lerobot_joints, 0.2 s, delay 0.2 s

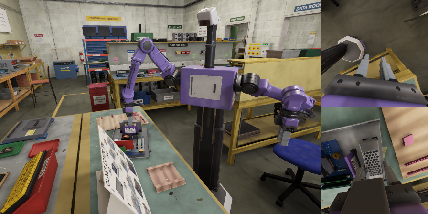R joints 151 21 -39 127 17 -21 6, 299 -471 73, 0 0 -100, -83 -56 0, 51. L joints 144 115 47 132 -45 -141 -2, 329 419 174, 0 0 -100, 99 17 0, 33. Torso joints 811. Base. Camera 1208 268 599, -83 -45 -34, -47 88 -2
{"right_j1.pos": 151.2, "right_j2.pos": 20.9, "right_j3.pos": -39.2, "right_j4.pos": 127.4, "right_j5.pos": 17.2, "right_j6.pos": -20.8, "right_j7.pos": 6.2, "right_grip.pos": 55, "left_j1.pos": 144.0, "left_j2.pos": 115.1, "left_j3.pos": 47.5, "left_j4.pos": 131.8, "left_j5.pos": -44.9, "left_j6.pos": -141.2, "left_j7.pos": -2.2, "left_grip.pos": 35, "t1.pos": 811.0, "forward.pos": 0.0, "left.pos": 0.0, "turn_left.pos": 0.0}

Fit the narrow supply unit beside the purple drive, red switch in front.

{"right_j1.pos": 160.2, "right_j2.pos": 12.9, "right_j3.pos": -43.9, "right_j4.pos": 130.6, "right_j5.pos": 18.6, "right_j6.pos": -31.0, "right_j7.pos": 9.0, "right_grip.pos": 55, "left_j1.pos": 144.0, "left_j2.pos": 115.2, "left_j3.pos": 47.6, "left_j4.pos": 131.9, "left_j5.pos": -44.8, "left_j6.pos": -141.3, "left_j7.pos": -2.1, "left_grip.pos": 35, "t1.pos": 811.0, "forward.pos": 0.0, "left.pos": 0.0, "turn_left.pos": 0.0}
